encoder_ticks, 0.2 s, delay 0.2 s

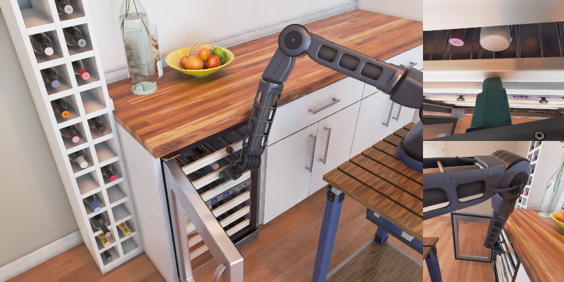R joints -21 70 24 104 -142 48 -32, 780 370 586, 68 15 -72, 21 -98 0, 0. Camera -268 1138 1651, 68 -47 -56, -59 -81 -4
1812,2842,2319,3233,438,2592,1679,0

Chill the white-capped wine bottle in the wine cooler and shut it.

1812,2841,2319,3236,432,2601,1685,0
